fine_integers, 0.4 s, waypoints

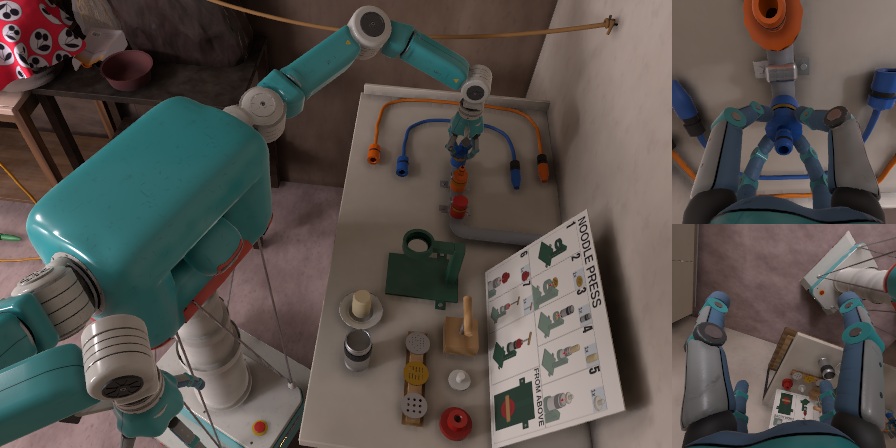R 327 -329 376, 0 0 -100, 0 100 0, 126, tips 0 -73 123, 72 0 123, 0 72 123, -72 0 123. L 377 680 92, 1 0 -100, -44 -90 0, 32, tips 0 23 123, 23 0 123, 0 -22 123, -22 0 123. Base. Camera 659 -439 1147, -32 54 -78, 85 52 1
32746,-32889,37565,-6,-31394,20,12610,0,-7256,12322,7238,0,12328,0,7240,12327,-7238,0,12328,37728,67981,9157,-30597,7085,-87,3215,0,2313,12287,2325,0,12290,0,-2241,12294,-2238,0,12268,0,0,0

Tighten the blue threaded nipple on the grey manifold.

32734,-32909,37568,-6,-31386,15,12610,0,-7253,12323,7235,0,12329,0,7235,12329,-7235,0,12329,37692,67947,9149,-28377,13511,-81,1736,0,853,11579,157,0,11208,0,-18,11177,-294,0,11258,1,0,0
